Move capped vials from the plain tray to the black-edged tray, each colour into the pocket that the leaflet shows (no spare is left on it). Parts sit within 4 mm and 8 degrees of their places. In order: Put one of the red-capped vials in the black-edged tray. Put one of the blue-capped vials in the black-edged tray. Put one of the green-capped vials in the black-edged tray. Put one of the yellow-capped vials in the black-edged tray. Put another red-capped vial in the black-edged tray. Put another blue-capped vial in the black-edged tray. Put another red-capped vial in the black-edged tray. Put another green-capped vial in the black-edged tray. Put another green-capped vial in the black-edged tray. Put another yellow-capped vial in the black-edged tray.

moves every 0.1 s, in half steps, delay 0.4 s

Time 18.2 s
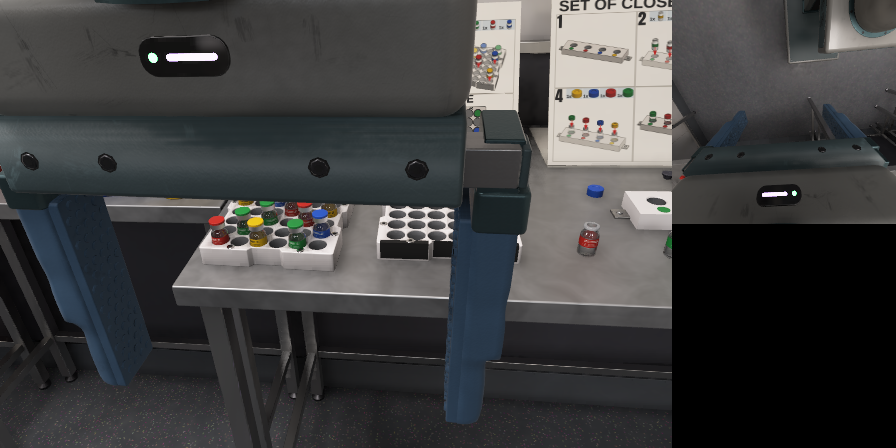C531 R493535282500600501402500519110e419454238

hold
B504500500
B513500500
B525500500
B538500500
B549500500
B558500500
B563500500
B566500500
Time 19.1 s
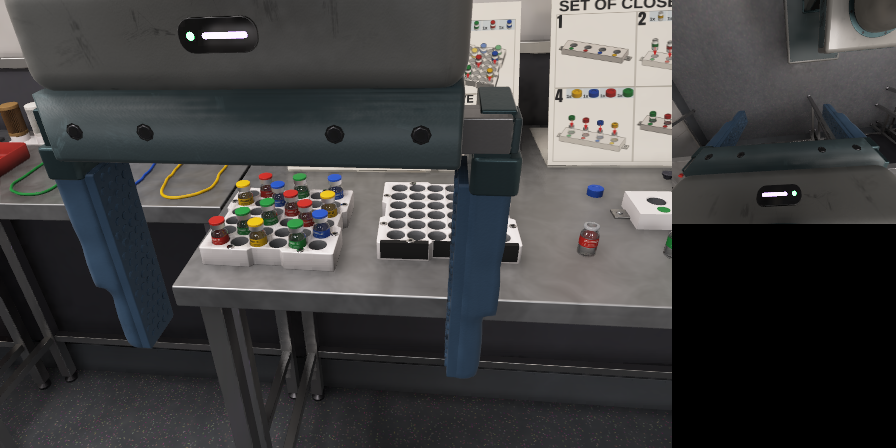C531 R494535289500600501402500519110e420454243

B566500501
B563500501
B557500501
B549500500
B539500500
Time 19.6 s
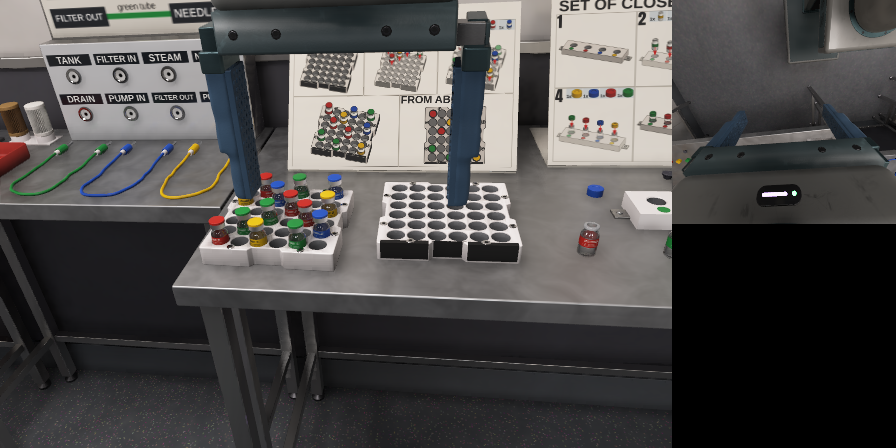C531 R500535320500600501402500519110e426454273

B528500500
B515500500
hold
hold
hold
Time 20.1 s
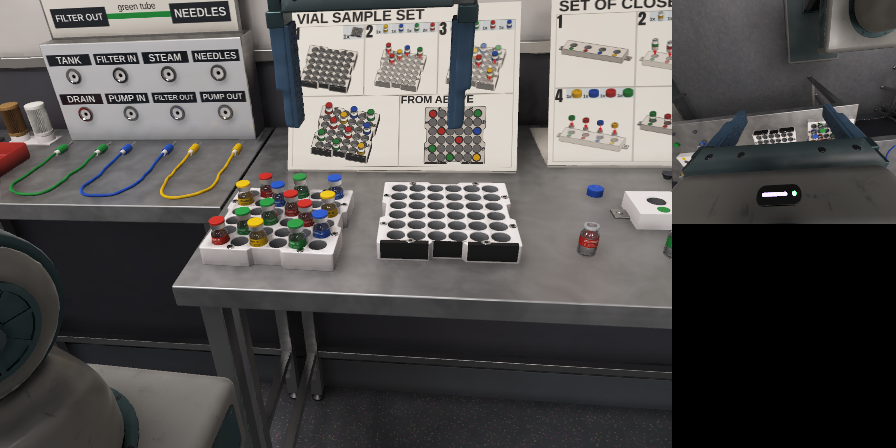C531 R505535346500600500402500519110e431454300

hold
hold
hold
R496504513500500500490
R490510527500500500480
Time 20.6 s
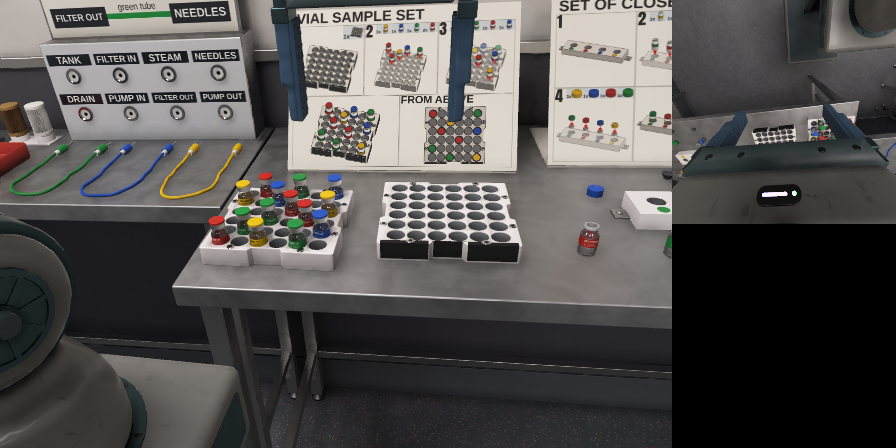C531 R505535348500600501402500519110e432454304

R484518548
R478526565500500500490
R474534584
R470540594500500500490
R467544599
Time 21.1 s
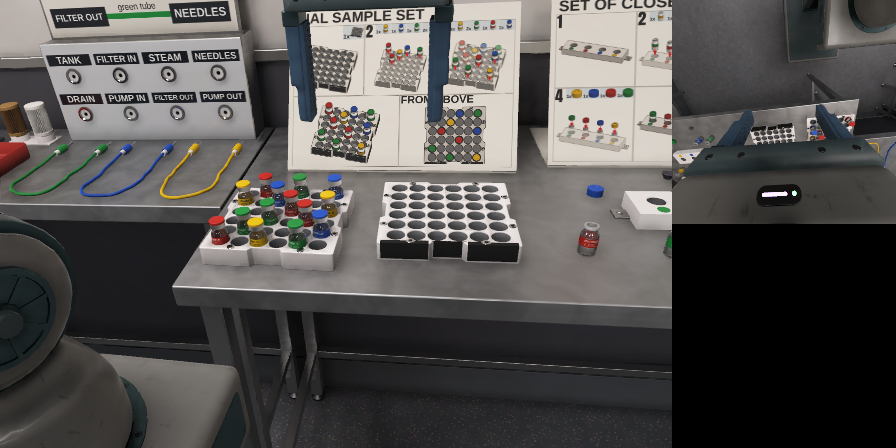C531 R504536352500600501402500519090e433454305

R467546599500500500490
R469548598
R469550595501500499490
R470554594
R470558591501498501490
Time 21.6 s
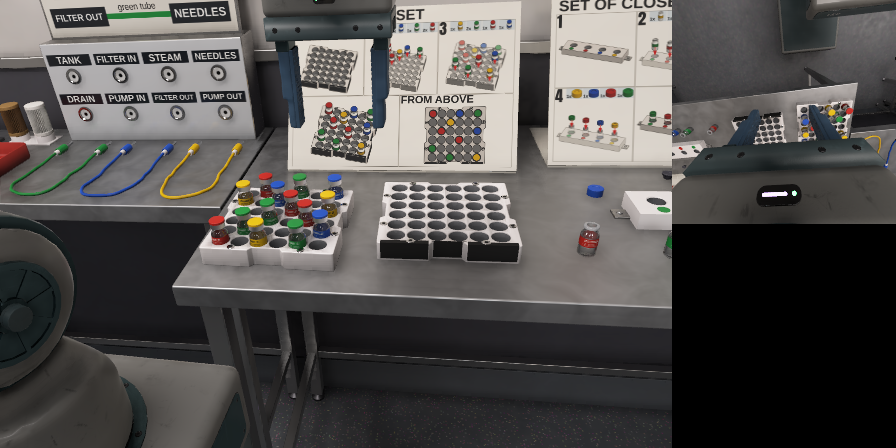C531 R497546375500600500402500519061e438453316

R473564588
R474568584
R477576575501500499500
R478584565
R486578545
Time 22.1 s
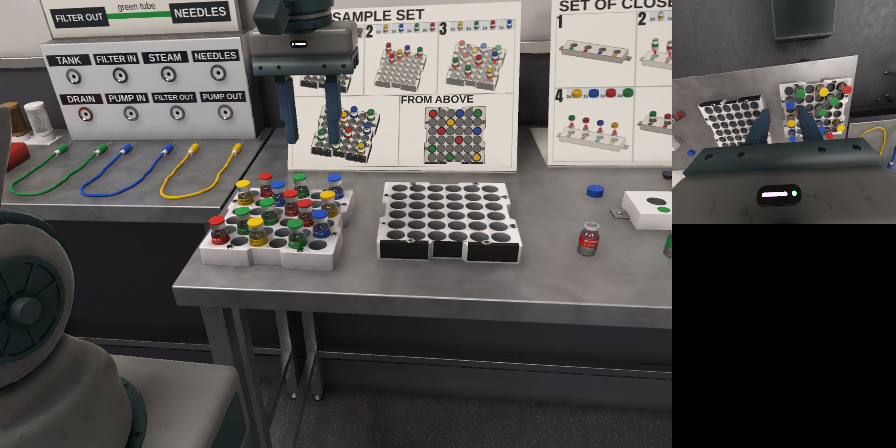C531 R489560400500600500402500518040e445456336

R492564526
R497544509
R499526501
R500512500
hold
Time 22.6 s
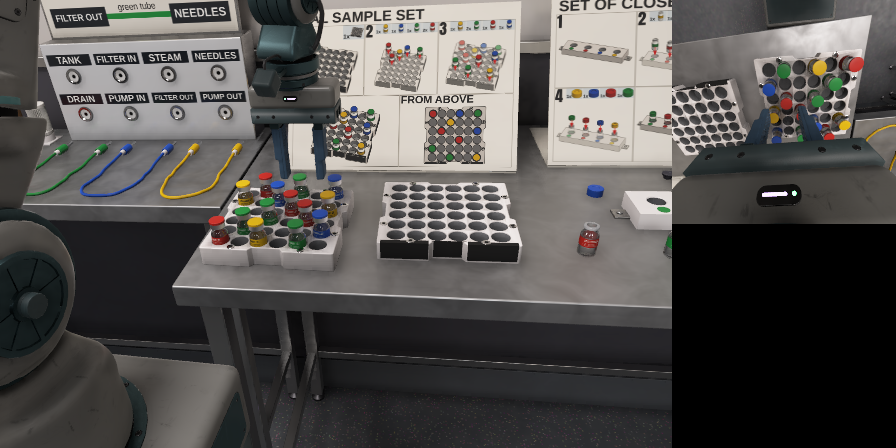C531 R484581416500600500402500518040e449464357

hold
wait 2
R500524500
R500550500
R500556500
R500544500
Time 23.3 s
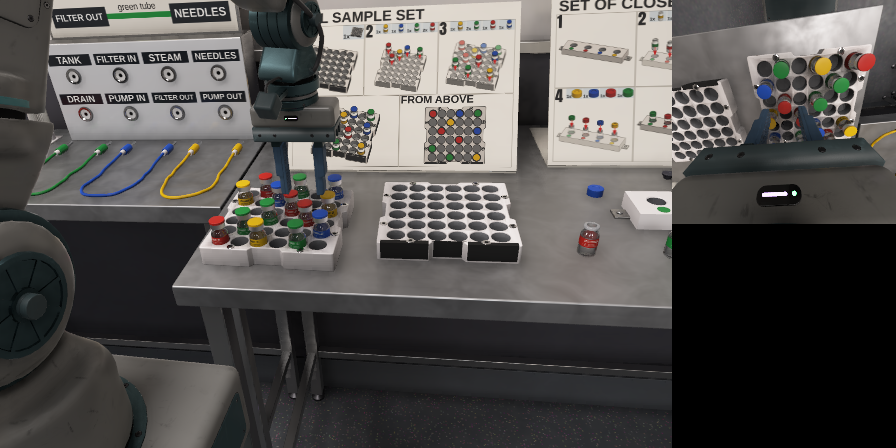C531 R483586417500600500402500518040e451466362

R499528499
R499516501501500501460
hold
R500500500
hold
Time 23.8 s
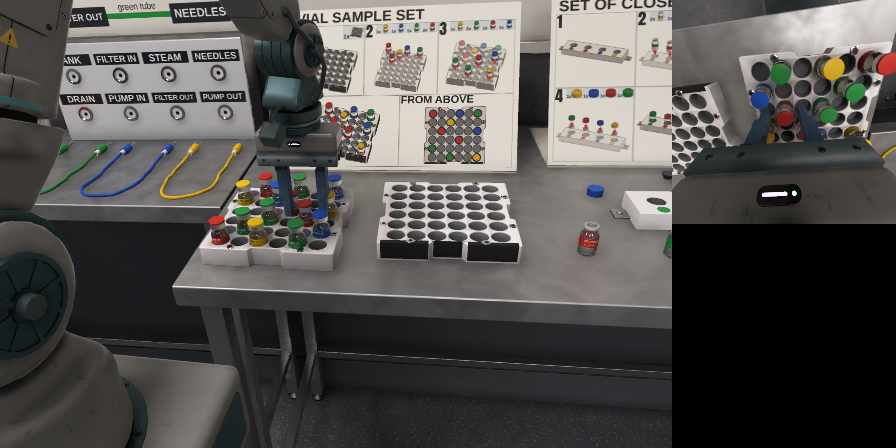C531 R483595417500600500402500518040e453470368

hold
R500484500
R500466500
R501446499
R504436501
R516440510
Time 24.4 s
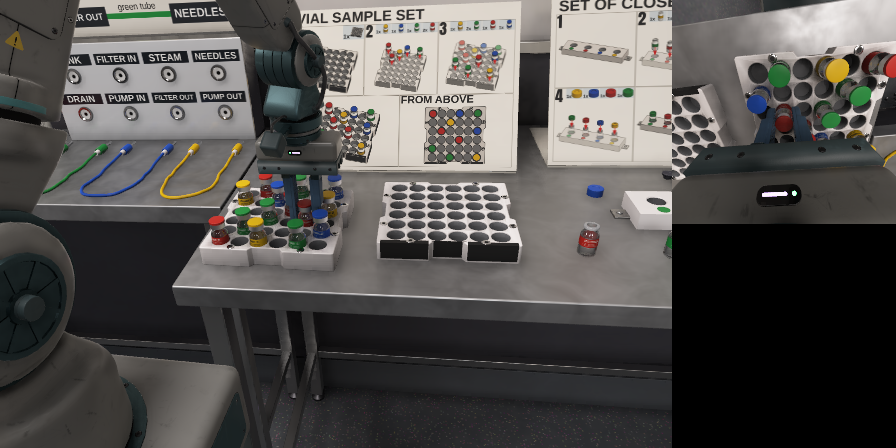C531 R483598417500600501402500518023e454471369

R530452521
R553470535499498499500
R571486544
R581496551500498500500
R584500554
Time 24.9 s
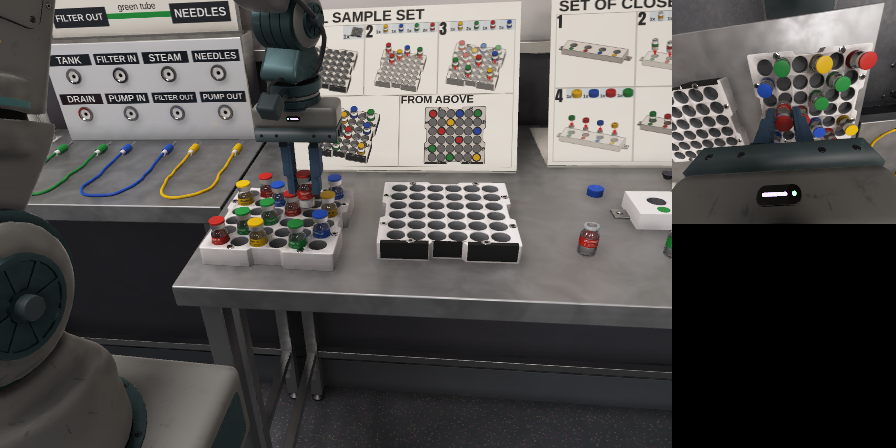C531 R484584418500600501402500518024e452466362

R584500554500498500500
R583502553
R573504546501498499500
R558504537
R537504525
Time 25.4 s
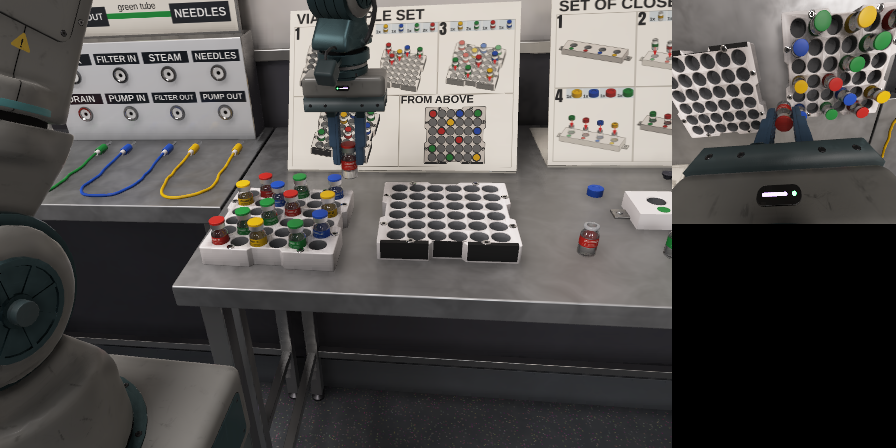C531 R502580429500600500401500517023e460473369

R520504514
R509502506
hold
hold
hold
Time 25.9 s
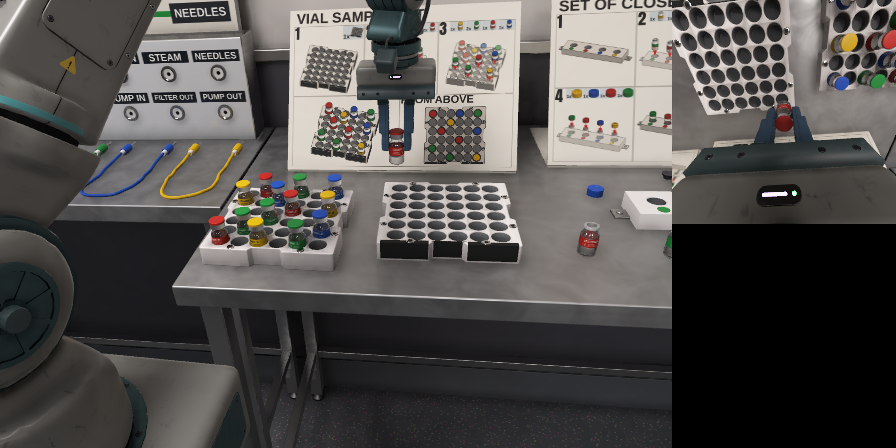C531 R519581440500600500401500516023e470484377

hold
R497528500
R496554501499498501500
R497564500
R500556500
R499542499
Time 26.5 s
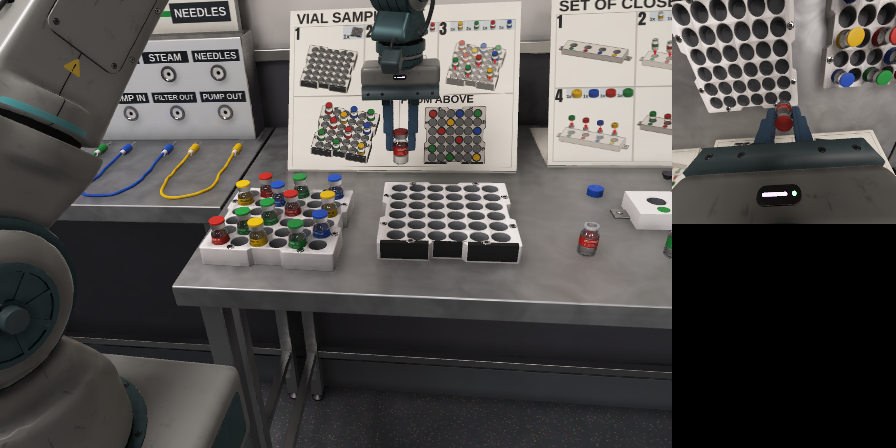C531 R521581440500600501401500516023e471485378

R500532500
R500518500
R500508500500500500518
hold
hold
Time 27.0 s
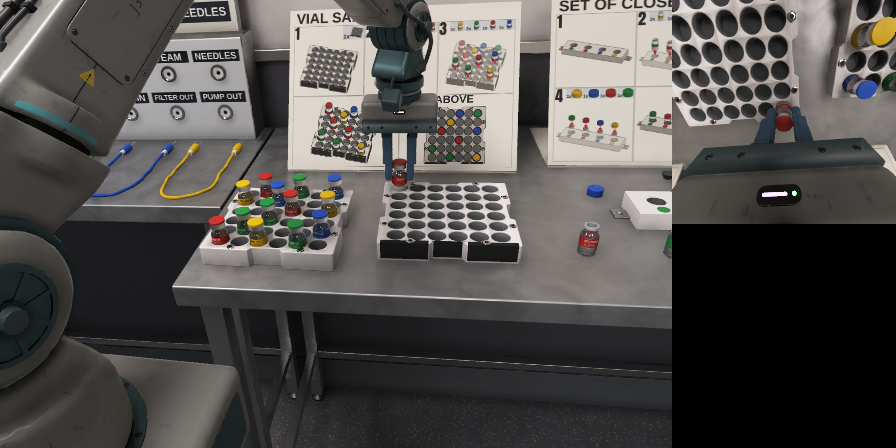C531 R520595440500600500401500515023e473491382

hold
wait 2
R500484500
R500468500
R500452500
R496448499
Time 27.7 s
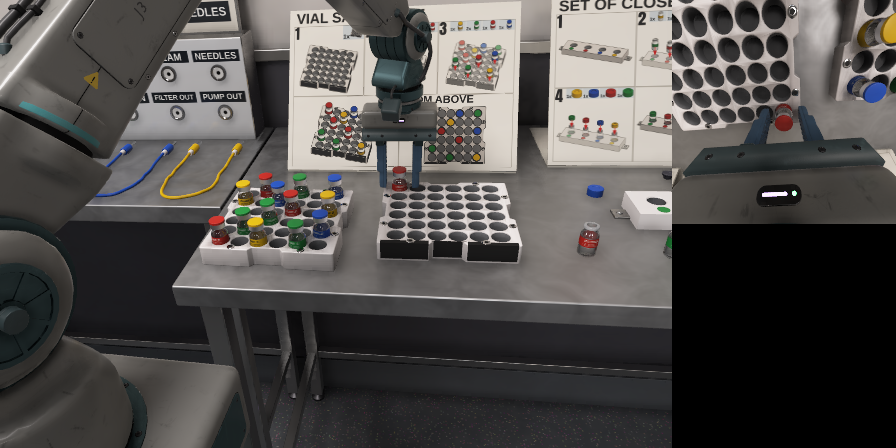C531 R520597441500600500401500515041e474492382

R480458497500502500500
R457476492
R428488488500504500500
R409490487
R409498487500504500500
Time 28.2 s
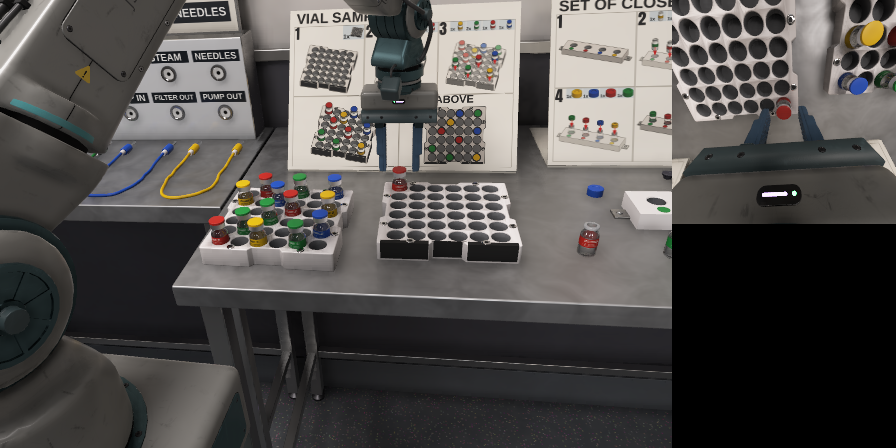C531 R520589440500600500401500515041e472488380

R425508488
R450510491500502500500
R470508493
hold
R497502500
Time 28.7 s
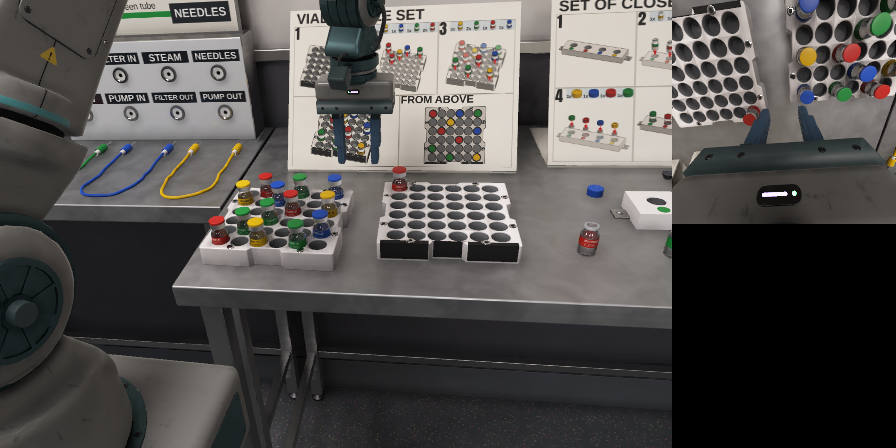C531 R504585438500600500401500517041e461479376

hold
hold
hold
R499520501
R497540500
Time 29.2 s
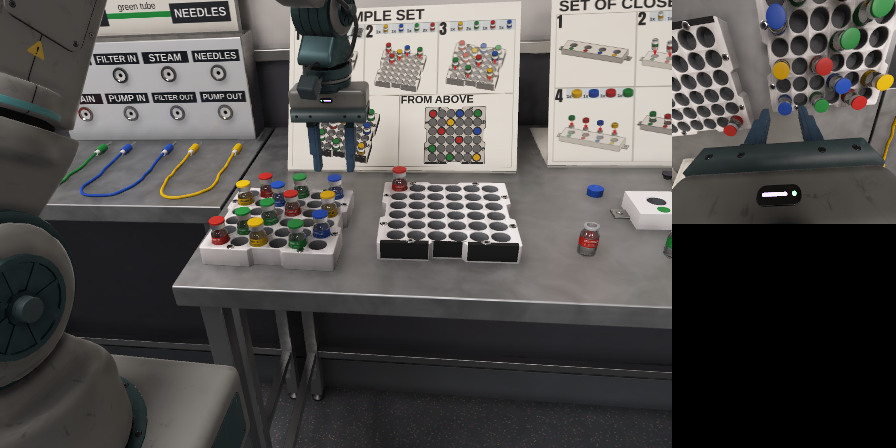C531 R494587437500600500402500519041e458477375

R497550500
R500544500e503520520
R500528500e500514514
R500516500501500501460e500508508
R500504500e500502503
R500500500500500500500
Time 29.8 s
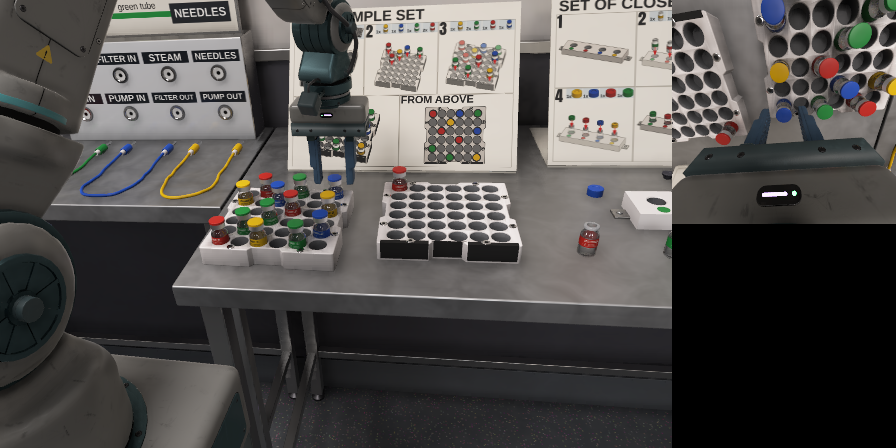C531 R494593437500600500402500519041e459480378

hold
hold
hold
hold
hold
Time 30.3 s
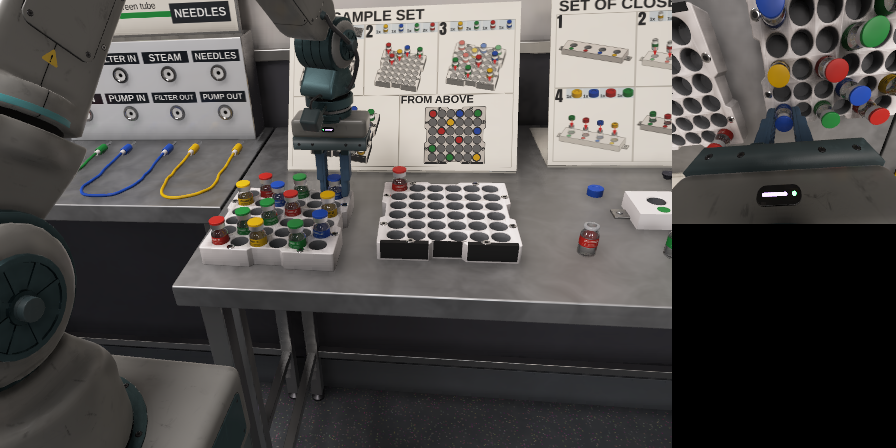C531 R494598437500600501402499519023e459482380

R500484500
R501466499
R501446499
R503436500
R518440501
R541452501500498500500
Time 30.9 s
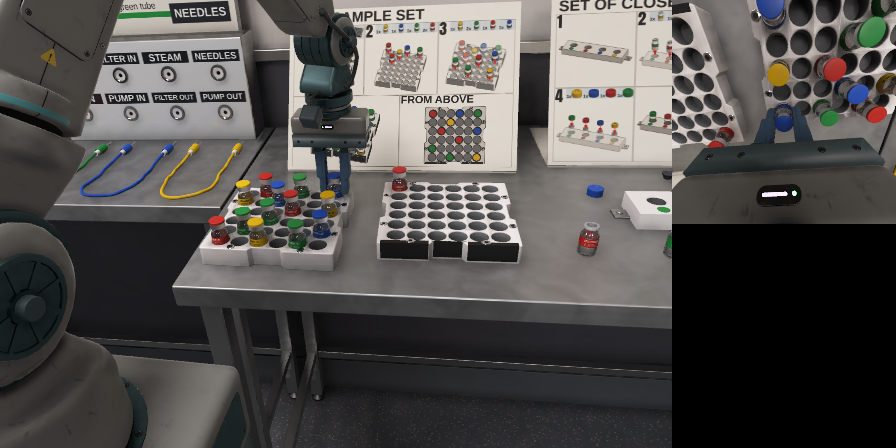C531 R494595437500600501402500518023e458481379

R569470501
R589484503500498500500
R600496503500498500500
R606500503500498500500
R609500503500498500500
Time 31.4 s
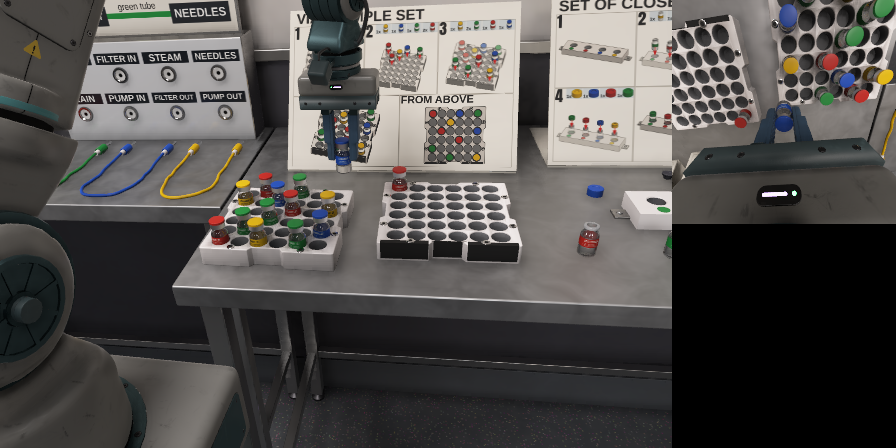C531 R500581437500600501402500518023e458476374

R608502501500498500500
R592508500500498500500
R572512500501498499500
R547512501
R527508501
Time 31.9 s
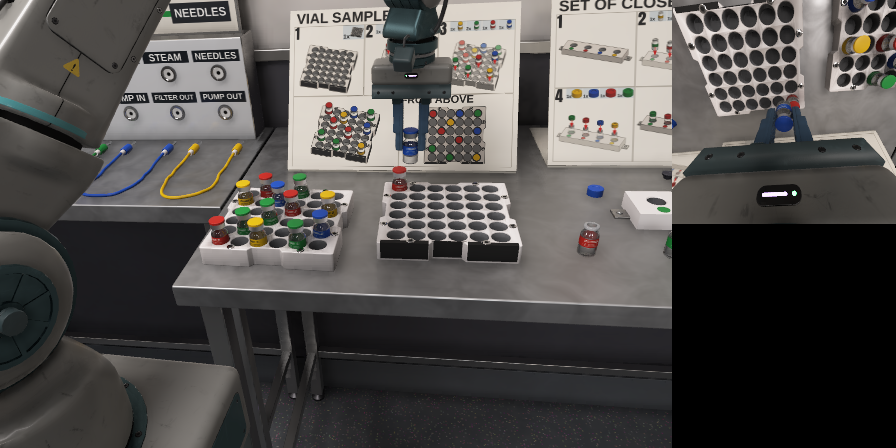C531 R527580437499600500401499516023e472485377

R511504500
hold
R500500500
hold
hold
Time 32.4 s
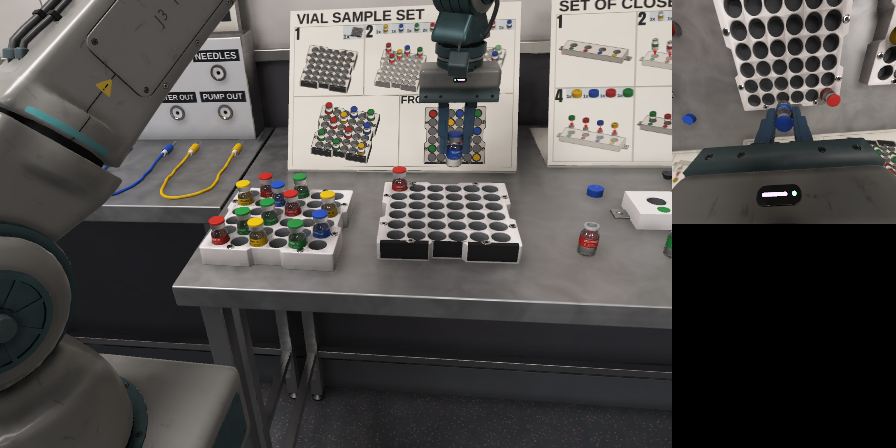C531 R541582437500600501401500515023e482494378

hold
R500524500
R500546500499498499500
R501558501
R501552501
R500542500
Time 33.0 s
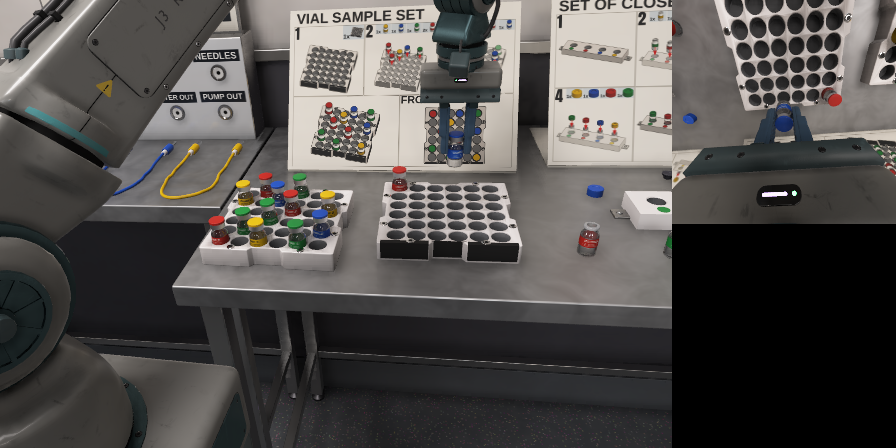C531 R541583437500600501401500515023e482494378

R500530500
R499518499
R499508499500500500518
hold
R500500500
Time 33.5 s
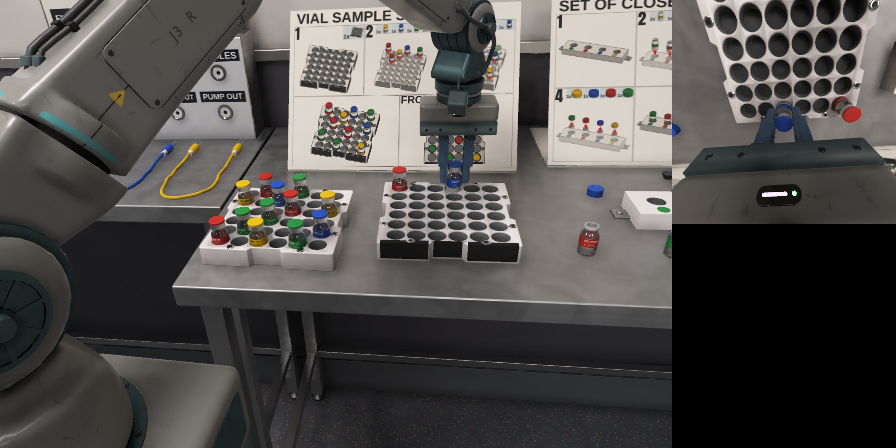C531 R541596438500600500401500514023e484500381

hold
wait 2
R500484500
R500468500
R500452500
R497448500
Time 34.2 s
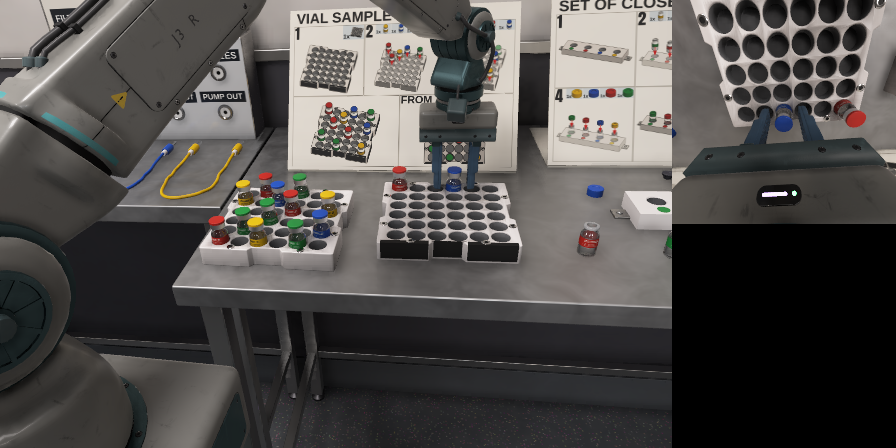C531 R541598437500600500401500514041e485501382

R480458500500502500500
R458474501
R428486502
R408490503500502500500
R391494503
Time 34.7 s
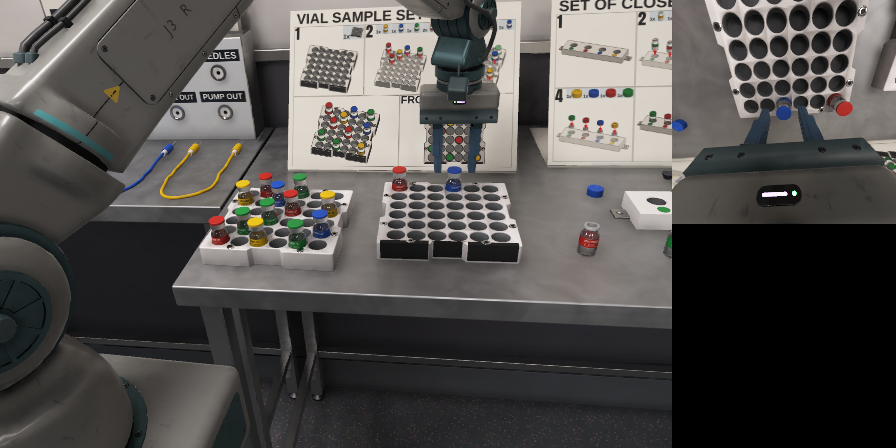C531 R541589437500600500401500514041e483497380

R387498501499502501500
R385500503499502501500
R388500503
R387500501500502500500
R390500501
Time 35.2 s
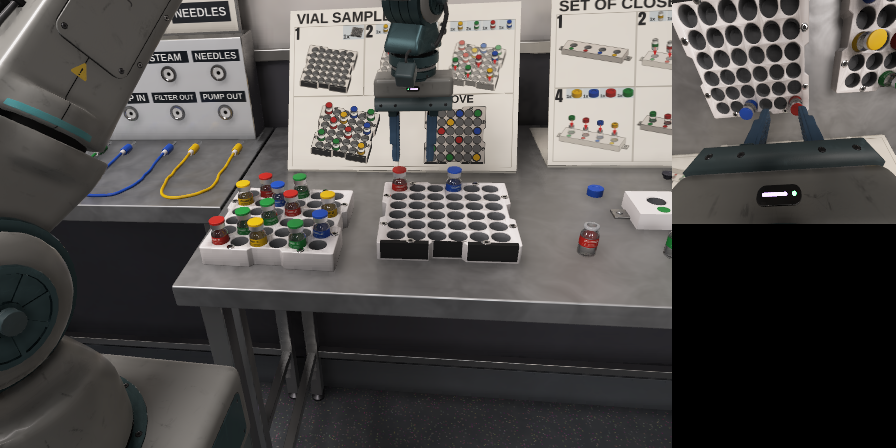C531 R522585438501600500401501516041e471486378

R402504503501502501500
R424508501
R452510501
R473508502
R487504502
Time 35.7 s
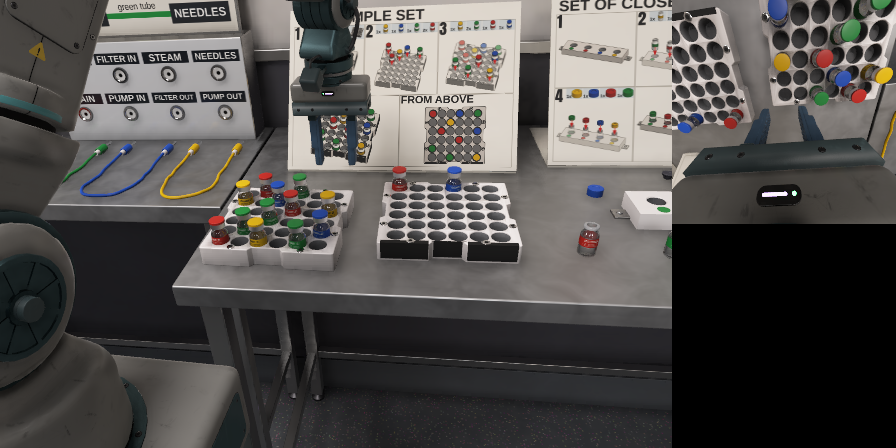C531 R492585439501600500402500518041e456477376

hold
hold
hold
hold
R499520499
